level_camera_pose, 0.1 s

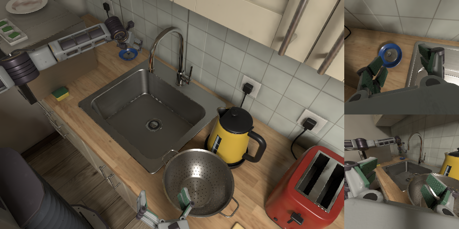R -25 665 243, -25 7 97, 91 36 21, 112. L -204 766 1054, 15 81 57, 96 0 -26, 87. Camera 1061, 0 79 62, 100 -1 0
R494666311475507597591536521112 L449692514515581557596500474087

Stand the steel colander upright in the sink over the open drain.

L449691513515581557597500474112
